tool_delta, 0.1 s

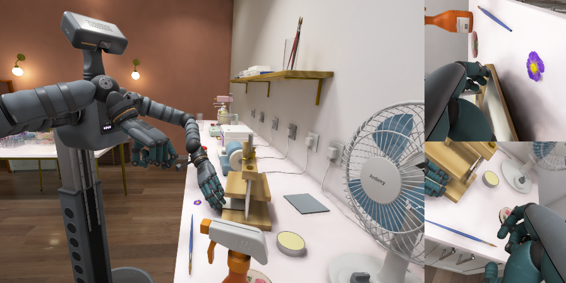R -141 209 490, -1 100 0, 99 0 -13, 22, tips 16 21 106, 16 72 108, 6 44 74, -10 40 66, -22 39 60. L 36 383 663, 67 73 -14, 16 4 99, 96, tips 15 18 119, 21 -114 120, 4 -109 123, -12 -107 122, -28 -105 102. Camera 412, 1 26 97, 100 -3 0

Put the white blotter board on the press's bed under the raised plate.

R505502502500500496503t500497500i500503499m500500500r500500500l501500499 L500500500500500500500t500497501i500504502m500500500r500500500l500500501
